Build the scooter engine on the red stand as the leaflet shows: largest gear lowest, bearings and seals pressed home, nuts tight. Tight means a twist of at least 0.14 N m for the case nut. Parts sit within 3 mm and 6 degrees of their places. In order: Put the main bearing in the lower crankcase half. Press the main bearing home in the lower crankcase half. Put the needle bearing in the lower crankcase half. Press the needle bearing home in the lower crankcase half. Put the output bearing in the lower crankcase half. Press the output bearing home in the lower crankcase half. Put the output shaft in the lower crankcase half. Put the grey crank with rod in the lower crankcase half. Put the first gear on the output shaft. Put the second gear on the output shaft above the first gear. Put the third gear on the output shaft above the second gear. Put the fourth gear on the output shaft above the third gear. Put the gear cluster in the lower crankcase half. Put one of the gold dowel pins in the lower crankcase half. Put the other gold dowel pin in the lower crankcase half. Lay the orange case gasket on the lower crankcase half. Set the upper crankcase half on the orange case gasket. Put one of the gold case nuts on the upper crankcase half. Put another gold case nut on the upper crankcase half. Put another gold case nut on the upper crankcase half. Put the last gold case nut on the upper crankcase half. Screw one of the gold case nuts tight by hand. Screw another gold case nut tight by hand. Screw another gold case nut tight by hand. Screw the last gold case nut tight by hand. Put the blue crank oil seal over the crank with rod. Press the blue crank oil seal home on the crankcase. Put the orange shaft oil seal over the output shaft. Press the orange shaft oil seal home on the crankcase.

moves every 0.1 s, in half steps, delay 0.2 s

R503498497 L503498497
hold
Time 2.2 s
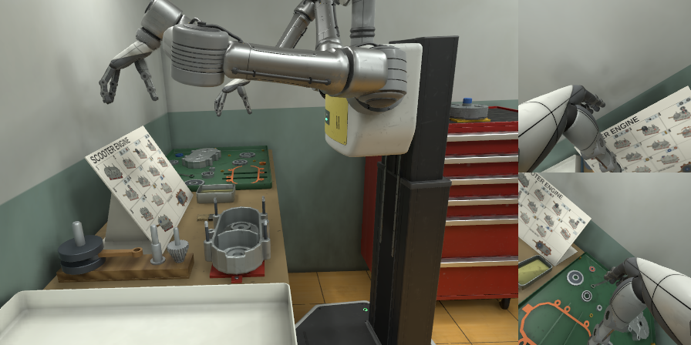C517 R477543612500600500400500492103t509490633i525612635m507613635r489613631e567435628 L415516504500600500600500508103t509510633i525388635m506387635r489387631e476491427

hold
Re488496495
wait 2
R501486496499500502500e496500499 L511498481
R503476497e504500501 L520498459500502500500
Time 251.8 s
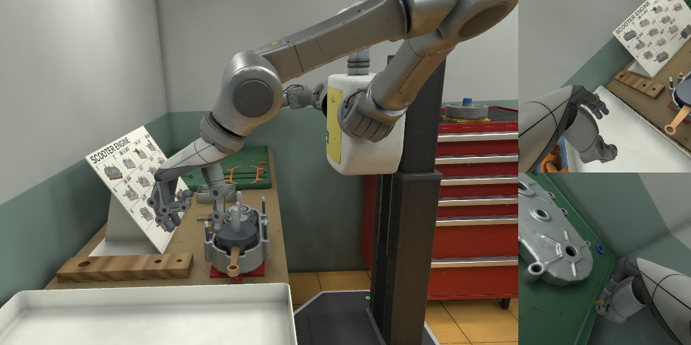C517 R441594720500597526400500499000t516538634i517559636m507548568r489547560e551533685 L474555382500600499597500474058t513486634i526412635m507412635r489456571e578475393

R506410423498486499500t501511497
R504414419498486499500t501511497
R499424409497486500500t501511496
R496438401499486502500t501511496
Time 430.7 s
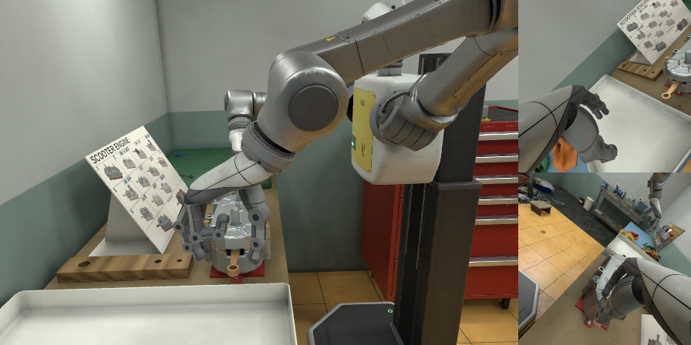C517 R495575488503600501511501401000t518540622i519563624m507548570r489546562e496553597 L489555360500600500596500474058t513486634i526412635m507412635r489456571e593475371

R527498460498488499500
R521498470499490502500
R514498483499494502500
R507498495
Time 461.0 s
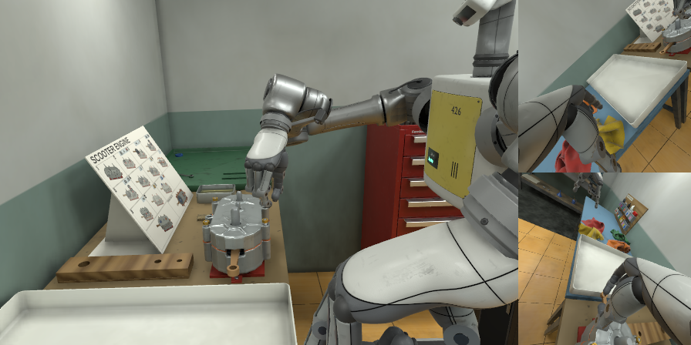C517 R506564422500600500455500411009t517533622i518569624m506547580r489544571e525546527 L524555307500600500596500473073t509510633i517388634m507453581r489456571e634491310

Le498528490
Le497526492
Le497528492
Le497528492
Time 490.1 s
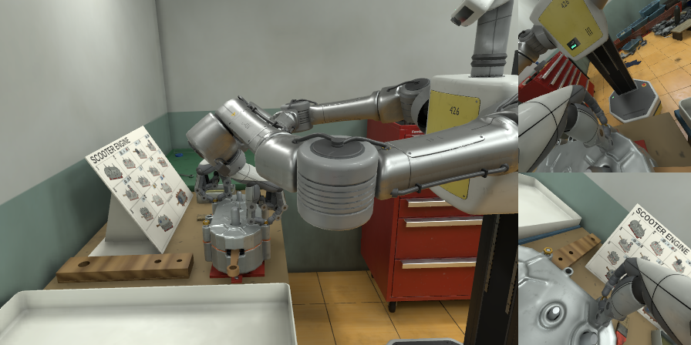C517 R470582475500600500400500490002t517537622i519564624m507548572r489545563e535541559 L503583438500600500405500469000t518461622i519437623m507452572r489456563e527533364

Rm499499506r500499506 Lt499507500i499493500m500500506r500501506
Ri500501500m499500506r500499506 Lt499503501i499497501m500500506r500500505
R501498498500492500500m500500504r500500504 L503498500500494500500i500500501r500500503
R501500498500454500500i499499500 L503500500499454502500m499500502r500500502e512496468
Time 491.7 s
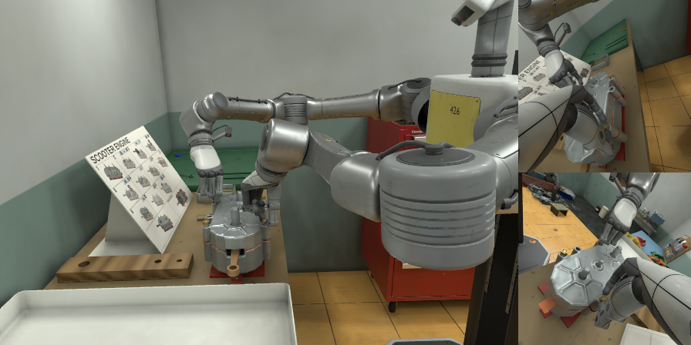C517 R470583476499600500548500412003t517536622i519565624m507547580r489544571e526535540 L503583439501600499565498424004t517464622i519434624m507453580r490457571e544535335

R506498500501448498500t500502499i500497499 L502498501499448504500t501495500
R504500501503504500500t500506498i501495497m500500498r500500498 L503498503497504503500t501497498i501504498
R503498503503562500500t501511496i502492495m500500496r500500497e512510569 L502500504497562500500t500494497i501509497m500500497r500499497
R503498503503600500500t501511496i502491495r500500497 L502500501498600499500t501491496i502512495r500500497
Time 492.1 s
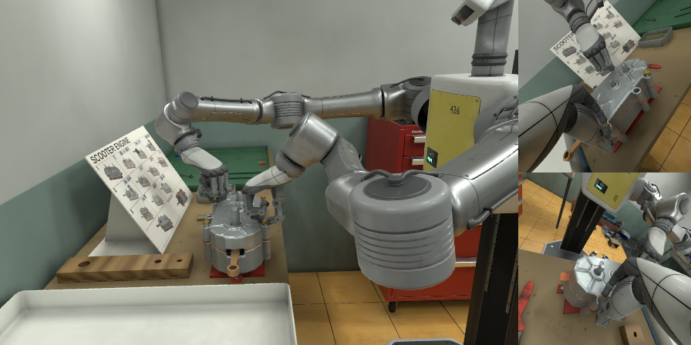C517 R470582475500600499586499448001t517537622i519562624m507547580r489544571e523532524 L503583438500600500594500466000t518461623i519435624m507453580r490457571e540539342

R505500504500612500500t501509497i501493497m500500497r500500497 L501498498500612500500t501490497i502511496m500500496r500500497
R506500502497612500500t501509497i501494497m500500497r500500497e541514620 L500498497501610498500t501491497m500500497r500500497
R506500502497608500500t501510497i501493497m500500497r500500497 L498498496501606498500t501490497m500500497r500500497e491458508
R504502501499606502500t501511497m500500497r500501497 L497498497501604498500t501491497m500500497r500500497
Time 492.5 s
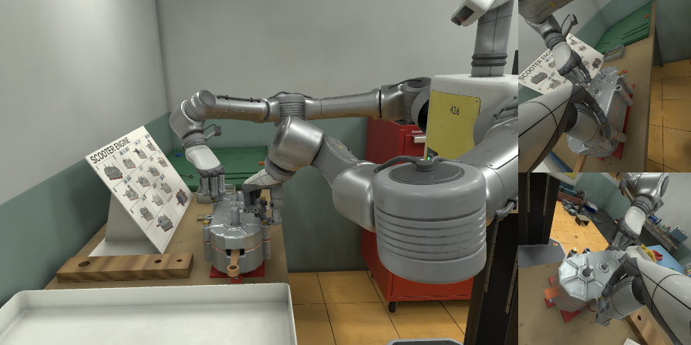C517 R470582475500600502542502409000t518538622i519561623m507547576r489544568e528534544 L503583439500600498559498419000t518461622i520438623m507453577r490457568e544532335

R504502501499606502500t501510497i501492496m500500497r500501497 L497496497501606498500
R506504500497606500500e529504549 L497494500503608497500t501492497i501509496m500500497r500499497
R505504497496608502500t501510497i502491496m500500497r500501497e519536524 L499494502503610497500t501492497m500500497
R505504497497614503500t501508497i502492497r500501498 L499496502501614498500t501493498i501508497
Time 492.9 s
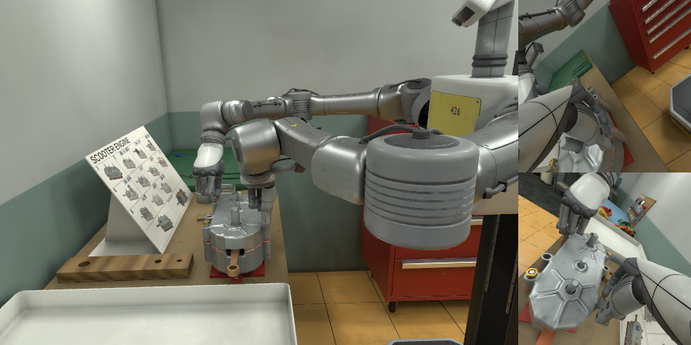C517 R470582476501600502458502409000t518539622i519562623m507547572r489545563e537533565 L503583439499600498478498403000t518457622i520440623m507453573r490456564e538528342

R505504497499616502500t500503499i500497499m500501500r500500501 L500496503498616499500t500497499i500503499m500500501r500500501
R504504495499612502500t500499500i499500500m500500502 L500496503498612499500t500500499i500499500m500500502r500501502
R504504495500574503500i499501500 L502496504498576499500t500500499e468500576
R503502497502526501500t500499500i500502500 L502496504498526499500t500500499i500499499
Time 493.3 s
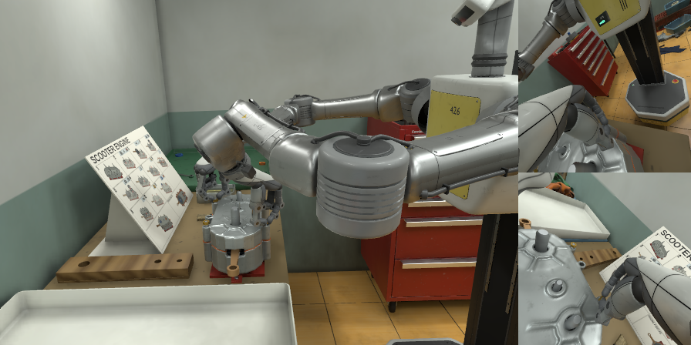C517 R470582476501600501409501458000t518539622i519562624m507547570r489545561e537539564 L503583438499600500420499440000t518458622i520440624m507453571r489455562e530531356

R503500500502464501500t500499500 L503496503497464500500t500501500i500499500
R503500500500416500500t500498500i500503500 L504496501499416502500t500502500i500497500e527496436
R503498500500392500500t499495500i499505500m500500502r500499502 L503496500499394502500t499506500i499493500m500500502r500500502
R502496501497388500500t499495500i499505500m500500505r500499505 L501496498502390501500t499508499i499492499m500500505r500500504
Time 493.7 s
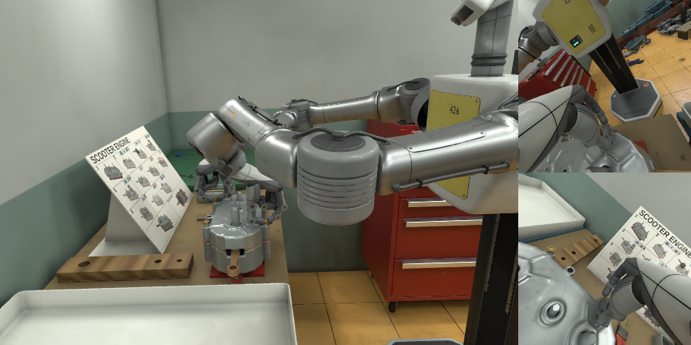C517 R470582475500600500402500479002t517537622i519564624m507547571r489545563e536541560 L503583439500600499409500459000t518460622i520438623m507453572r490456564e528531362

R499496502497390500500t500497500i500502500m500500506r500499506 L503498497502390501500i498494500m500500506r500500505e551482414
R499494502497394500500m500500505r500500505 L503500497502392501500t500502500i499499500r500500504
R501494498498396499500m499500504r500500503 L501500498503396503500m500500503r500500503
R503494497498398499500r500500502 L503498500503398503500i500502500
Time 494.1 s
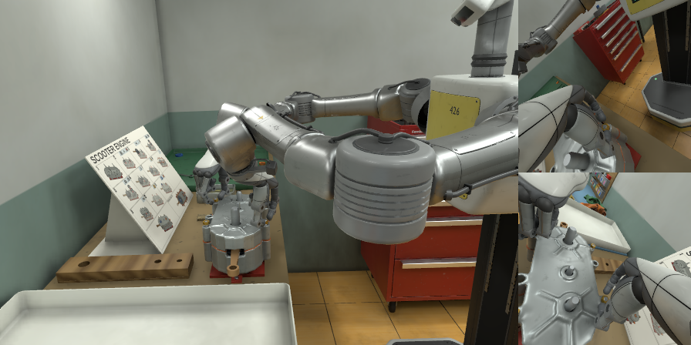C517 R470583476500600501454501411009t517532622i518569624m507547577r489544569e537534564 L503583439500600498473498404011t517469622i518429623m507453578r490457569e539526341

R503496497498396499500t501503500i500497500 L507500501503398503500t500498500r500500501
R503496497498390499500t501505500i500495500e471508435 L506498502503392503500t501495500i501504500e511586491
R503496497500384497500i500495500 L504498501502388504500i501504500
R501498496503382497500t501505500i501495500 L498500499500384503500t501495500i501504500
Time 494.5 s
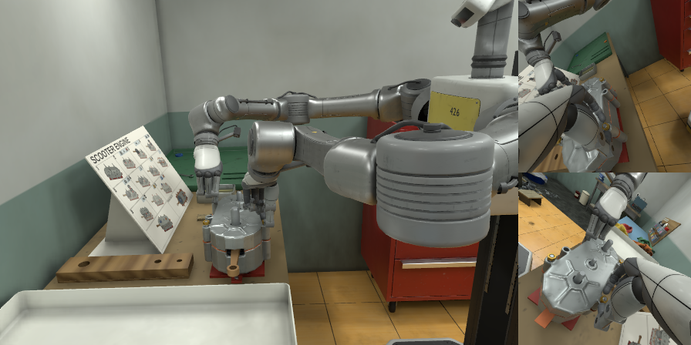C517 R470583476499600500526500403007t517534622i518567624m506547580r489544571e529535549 L503583439501600498545498411008t517467622i518431623m507453580r490457571e545531334

R502498494503398497500t501505500i500499500 L497500500500400503500t501495500i500504500
R504496498501442498500t500501500i500498499 L500498503499442504500i499500500
R506496500503498500500t501505498i501494497m500500498r500500499 L503498503497498503500t501495500
R506496502503558500500t501509497i502490496m501500496r500500497e510508565 L503498503497558500500t500497499i500503499
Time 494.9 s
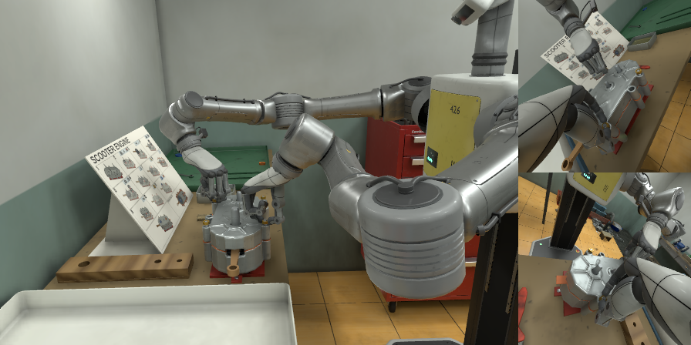C517 R470583475500600499584499446000t518539622i519564624m506547580r489544571e523532524 L503583439501600501594499465000t518461622i519436624m507453580r490457571e540542342

R505498504502596501500t501511496i502490496 L502500501498598499500t500494497i501508497m500500497r500500497
R505498504500612500500t501511496m500500497r500500497e533516630 L502498501500612500500t501491496i502511495
R505500504497612500500t501510496i501492496m500500497r500500497 L500498500500612500500t501491497m500500496r500500497
R506500502497610500500t501511496m500500497r500500497 L498498499501608498500t501491497i502509496m500500497r500500497
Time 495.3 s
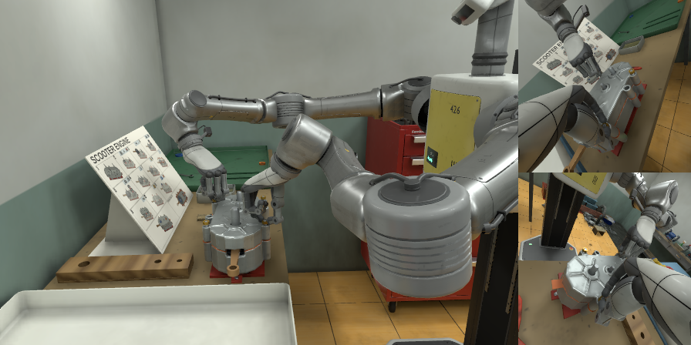C517 R470582475500600501553501415000t518539622i520561623m507547576r489544568e527534544 L503583439501600498569499428000t518460622i519435623m507453578r490457569e545535335

R506500502499608502500t501511496m500500497r500501497e540492588 L498498499501606498500t501491497m500500497r500500497
R504500501499606502500t501510496m500500497r500501497 L498496499503604500500t500491497m500500497r500500497
R507502498496604502500e527504548 L499496502501606498500t501491497m500500497r500499497
R507502498496608502500t501510496m500500497r500501497e517536523 L500496503501610498500
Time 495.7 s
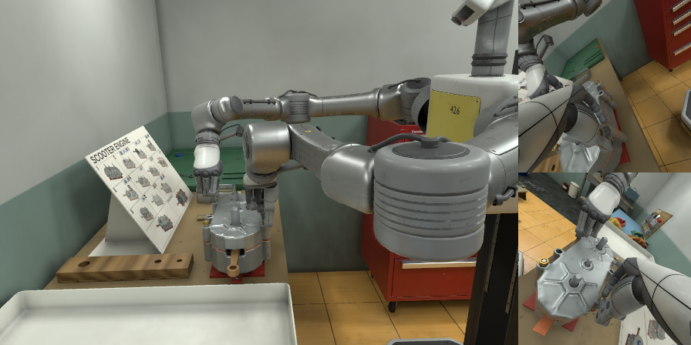C517 R470582476500600502487502401000t518539622i519562623m507547573r489544565e534533559 L503583438500600498508498400000t518460622i519436623m507453575r490456566e543528336

R507500498496612502500t501509497i501492496 L502496504500616497500t501493497i501507497m500500498r500500498
R507500495499616502500t500504499i500496499m500501500r501500500 L503496503500618497500t500497499i500503499m500500499r500501500
R504500495500614503500t500499500i501500500m500500502r500499502 L503496503500614497500t500499500i500499500m500500501r500501501
R504500495500578503500i500501500 L503496503498580499500t500500499
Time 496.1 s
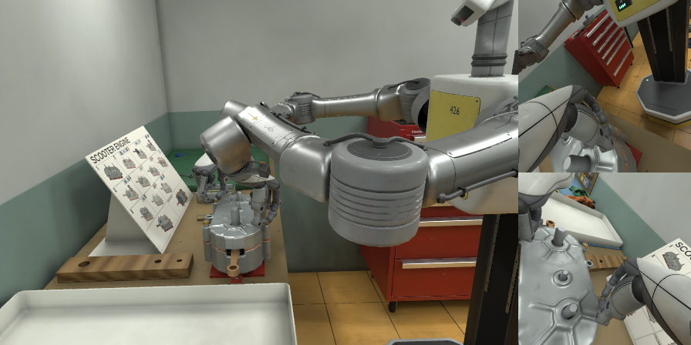C517 R470582476501600500415501447000t518539622i519562623m507547569r489546561e537539564 L502583438499600499428499431000t518460622i519436623m507453571r490456562e531532356

R504500495500534503500t500499500 L503498503498536499500t500501500i500499500
Rt500499500i500502500 Li500498500
Rt500497500i500503500 Lt500502500i500497500
Rt499495500i499506500m500500502r500500502 Lt500504500i500496500
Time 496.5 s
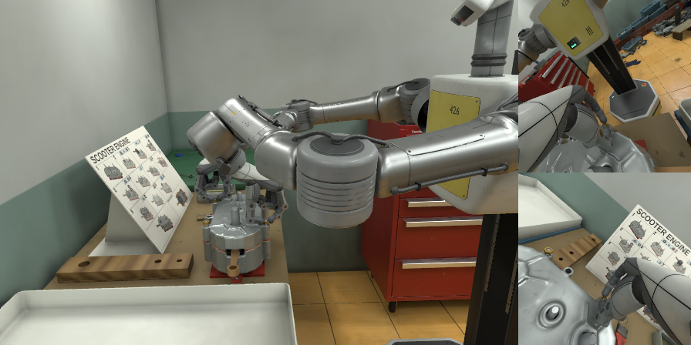C517 R470582475500600500400500490001t518538622i519563624m507547571r489545563e535542559 L502583439500600500405500470002t518462622i519435623m507453572r490457564e527532365

Ri499504500m500500505r500499505 Li500498500
R502498501500498500500m500500506r500499506 L503498500500498500500
R503498500500462500500m500500506r500499505 L503498500500468500500t499502500i499500500m500500504r500500504
R503498500501418498500r500500503 L503498500499430502500m500500506r500500506e523496443
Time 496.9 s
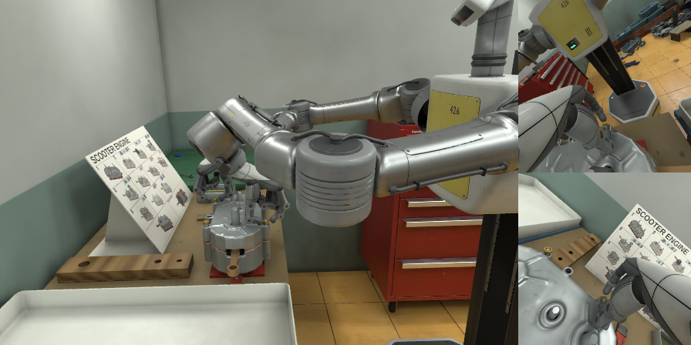C517 R470582475500600500400500490008t517533622i518568624m507547575r489544567e535541559 L503583439500600499405500470007t517466622i519432623m507453572r490457564e527532365

R503498500500394500500 L501498498500408503500m500500506
R502496501497388500500m500500501 L503496497502404501500r500500503
R500496500497390500500 L503498497503406500500m500500502r500500502e543494423
R497494500497394500500 L501498498502408501500
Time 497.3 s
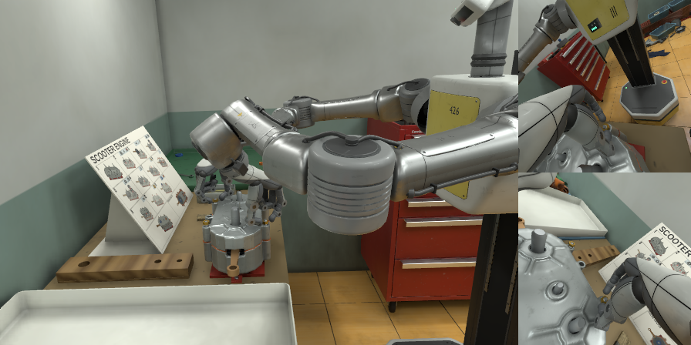C517 R471583476501600501422501437009t517533622i518569624m507547579r489543571e538537566 L503583439499600498430498428009t517467622i518431623m507453579r490457569e533531351

R500494500498392499500 L501500498503406503500
R501496498498388499500 L503500500503402503500
R504494495498384499500t500503500i500497500 L504498498503402503500
R504496495498382499500t501505500i501495500 L506496500503402503500
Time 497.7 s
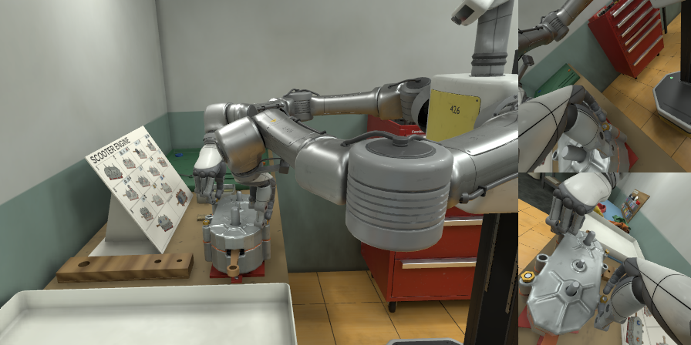C517 R470583476500600502478502402009t517533622i518569624m507547580r489543571e535533562 L502583439500600498482498402009t517467622i518431623m507453580r490457571e539529341

R503496497498382499500t501505500 L504498501503400503500t501496500i500503500
R504498498501382498500t501505500i501495500 L504498501503400503500t501495500i500504500
R506496500501408498500t500501499i500498499 L502498501500400503500t501495500i500504500
R506496500503454497500t500505498i500494497m500500499r500500499 L503498503500400503500t501495500i501505500
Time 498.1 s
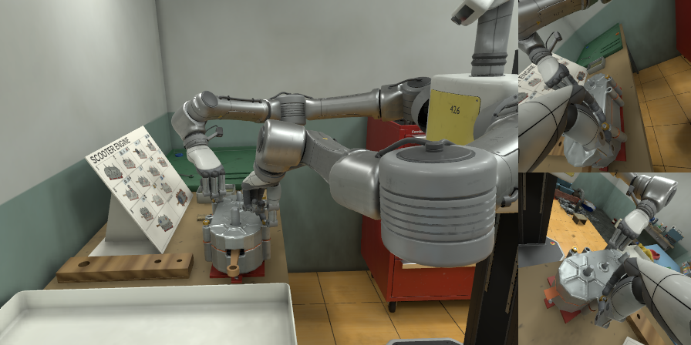C517 R470583476499600500558500418003t517537622i519565624m507547580r489543571e526534540 L503583439501600498550498414008t517466622i518432623m507453580r490457571e545530334

R505498504503512500500t501509497i501492496m500500496r500500497 L502496504500422503500t501495500i500499500
R505498504503566500500t500508498e511510573 L503496505500460503500t500498499i500502499
R503498505502602501500t500509497i501493497m500500496r500500497 L502496504499514502500t501496498i501505498m500500499r500500499e504494493
R505498504500616500500t501510497i502492497m500500497r500500497 L502498501497568500500t501492496i502509496m500500496r500500497
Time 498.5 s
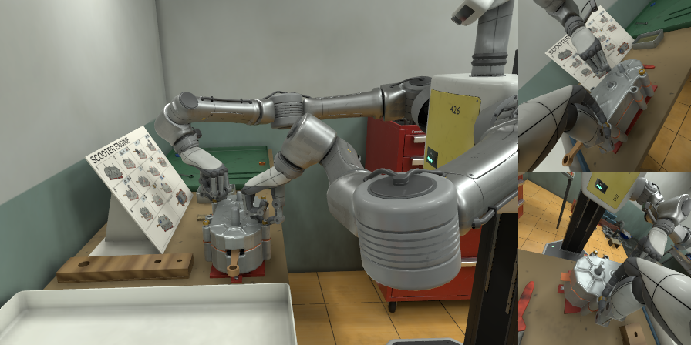C517 R470582475500600500579500438000t518539622i519561623m507547577r489544569e524533532 L503583439500600500594500466001t518461623i519435624m507453580r490457571e540539342

R505498504497616500500t501510497m500500497r500500497e542512622 L501498498499600502500t501490497i502509496
R504500501497614500500t501509497m500500497r500501497 L501498498500612500500t501490497m500500497r500500497
R504502501499610502500 L501498498501610498500t501490497m500500497r500500497
R504502501499606502500t501509496i501491495m500500497r500501497 L498500499501604498500t501491497m500500497r500500497
